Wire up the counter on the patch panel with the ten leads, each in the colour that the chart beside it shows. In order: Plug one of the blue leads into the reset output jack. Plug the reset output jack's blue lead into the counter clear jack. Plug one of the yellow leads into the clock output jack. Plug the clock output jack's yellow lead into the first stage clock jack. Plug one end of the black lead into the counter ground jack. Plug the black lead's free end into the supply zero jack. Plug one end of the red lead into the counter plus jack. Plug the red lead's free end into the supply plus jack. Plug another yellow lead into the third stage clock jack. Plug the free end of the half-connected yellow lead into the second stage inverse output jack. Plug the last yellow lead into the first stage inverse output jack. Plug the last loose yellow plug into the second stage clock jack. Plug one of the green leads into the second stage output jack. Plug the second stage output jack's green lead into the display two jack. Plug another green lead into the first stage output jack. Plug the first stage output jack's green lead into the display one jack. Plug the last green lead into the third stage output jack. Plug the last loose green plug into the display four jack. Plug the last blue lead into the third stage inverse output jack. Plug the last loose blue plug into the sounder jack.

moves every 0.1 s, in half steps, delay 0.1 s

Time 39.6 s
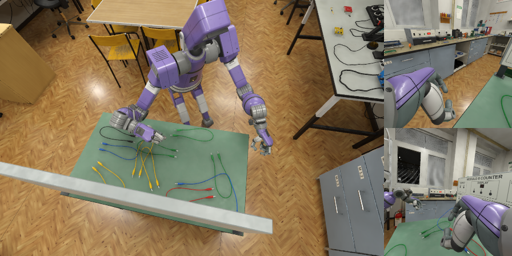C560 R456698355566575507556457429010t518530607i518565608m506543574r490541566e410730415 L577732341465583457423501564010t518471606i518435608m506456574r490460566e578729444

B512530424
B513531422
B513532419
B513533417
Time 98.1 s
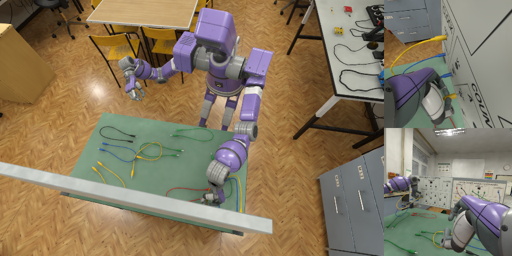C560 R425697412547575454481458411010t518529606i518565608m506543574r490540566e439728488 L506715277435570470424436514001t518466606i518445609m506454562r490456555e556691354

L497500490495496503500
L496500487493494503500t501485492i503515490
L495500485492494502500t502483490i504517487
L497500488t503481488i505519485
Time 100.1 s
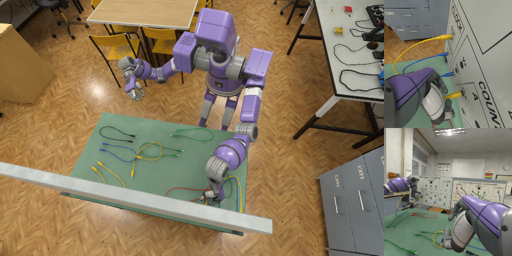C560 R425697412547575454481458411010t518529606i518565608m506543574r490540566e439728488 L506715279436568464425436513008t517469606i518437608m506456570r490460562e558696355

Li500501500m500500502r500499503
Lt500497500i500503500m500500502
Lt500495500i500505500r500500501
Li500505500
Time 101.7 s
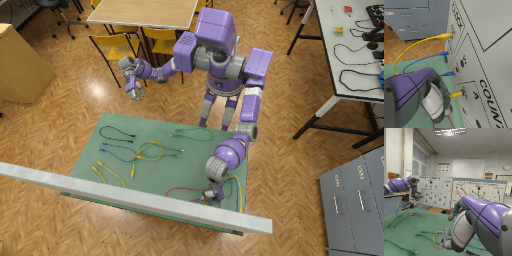C560 R425697412547575454481458411010t518529606i518565608m506543574r490540566e439728488 L505715279436568464424436513000t516462606i519447608m507457570r490460561e557696355

L494500474m500500497r500499497
L495500476
Lm500500497r500499498
L495500476
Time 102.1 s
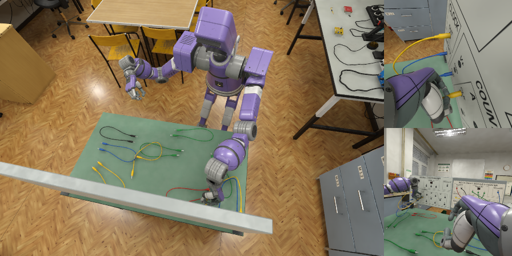C560 R425697413547575454481458411010t518529606i518565608m506543574r490540566e439728488 L505715278436568464424436513000t516462606i519447608m507457566r490459558e556694355

Lm500499497r500499498
hold
R497504493 L496500478r500499499
R491510491500498500500 L497500488t503490494i502510493m500500502r500500502
R484520490499496498500 L500500500500502500500t502501500i500499498m500501507r500501505
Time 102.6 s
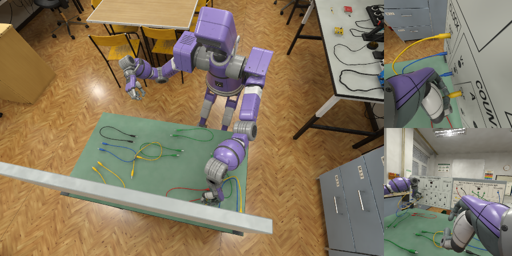C560 R425697413547575454481458411010t518529606i518565608m506543574r490540566e439728488 L505715278436568464424436513000t516462605i519447608m507456563r490458556e556694355

R471534481498490496500 L499500503t502508502i499490500m500502508r500501505
R457548474498486492500 Lt501510502i498489500m500501508r500501506
R444562467501482488500 Lt501510503i498490501m499499505r500501505
R435572462503480488500 L501498502t500504500i499496501r500501504
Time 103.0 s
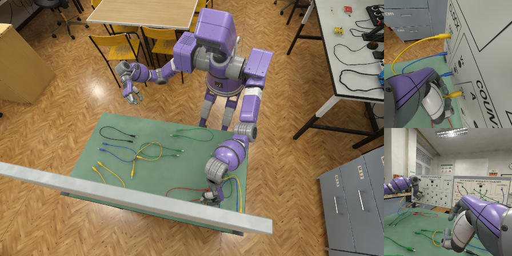C560 R419704409553573457486457411010t518529606i518565608m506543574r490540566e438729485 L505715278436568464424436513005t518468607i518439607m507458571r490459562e557695355

R428580457508484489500 L508492512t500500499
R426584451515492490500 L521484525i500501500r500500501
R423588451522504496500 L538470546e542530500
R426586451527516505500 L551462564e554534501
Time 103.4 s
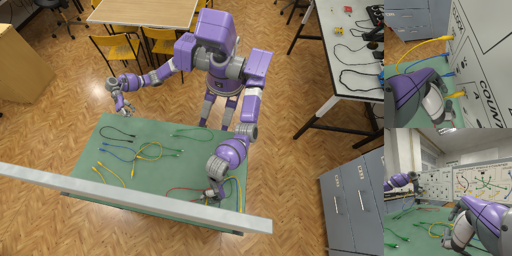C560 R405720400564570468493464407010t518529606i518565608m506543574r490540566e430723476 L507713281436568464424436513011t518471607i517435608m506456574r490460566e559697355

R430580456528522511500 L565458580504508503500e587522496
R436572460527524514500 L576460588505520506500e633496490
R449558467520520515500 L589470593508540512500e670482498
R465540477512514512500 L591484592510556515500e680476518
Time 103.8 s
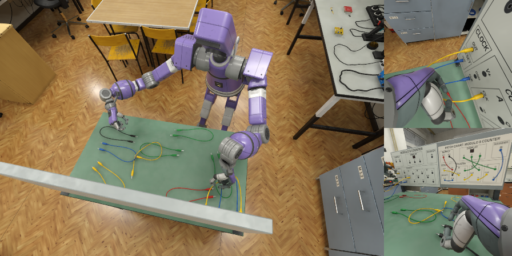C560 R390738391557578475482481403010t518529606i518565608m506543574r490540566e425717466 L519705297432567468427434518010t518471606i517435608m506456574r490460566e578701355

R480522485506508508500 L586488583505566520500e679470540
L577492572499568525500e661472558
R497500499501502502500 L569494560491566527500e633482569
L562496550483564528500e604498574
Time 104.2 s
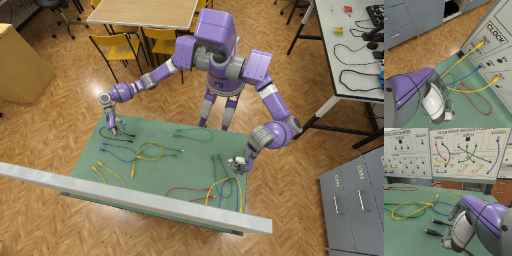C560 R385743387551582476478486404010t518529606i518565608m506543574r490540566e424715462 L536702316418557502450426544010t518471606i517435608m506456574r490460566e614696363

L556496542473562526500e587502576
L552496535464556526500e576500575
L549496532458552524500e558508570
L546496531453548523500e536534565
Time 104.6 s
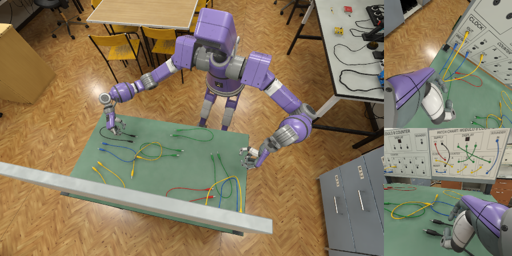C560 R385744387551582476477486404010t518529606i518565608m506543574r490540566e424716463 L548701326416545530489431572010t518471606i517435608m506456574r490460566e633696379

L544496528447542519500e513560558
L543498526443538514500e496572551
L547496524438534510500
L547494524437530508500
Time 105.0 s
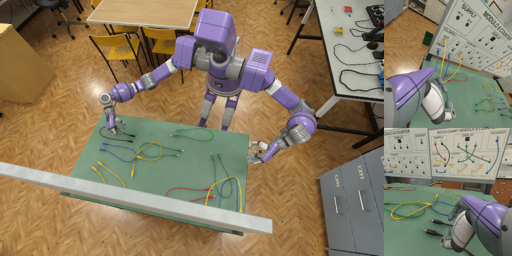C560 R385744387551582476477486404010t518529606i518565608m506543574r490540566e424716463 L557700333421548538522464591010t518471606i517435608m506456574r490460566e637707392

L544492523436528502500
L546492522435526498500
L548492521434526496500
L552492520435522494500
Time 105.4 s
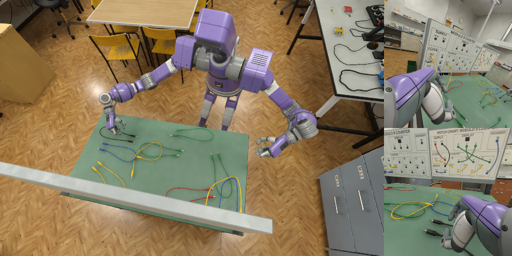C560 R385743387551582476477486404010t518529606i518565608m506543574r490540566e424716463 L568699338427563527542509590010t518471606i517435608m506456574r490460566e633719401

L548490517446518493500
L542492513458514491500
L525496506477508493500
hold
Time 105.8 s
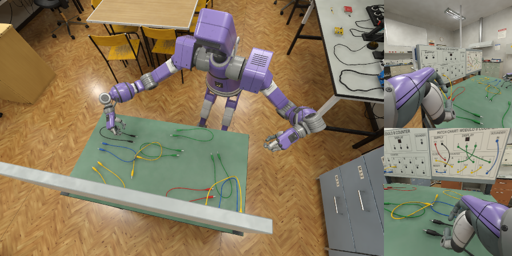C560 R385743387551583476477486404010t518529606i518565608m506543574r490540566e424716463 L578697341433574509554540574010t518471606i517435608m506456574r490460566e630724405

hold
hold
R522510494 L500500500
R541522489
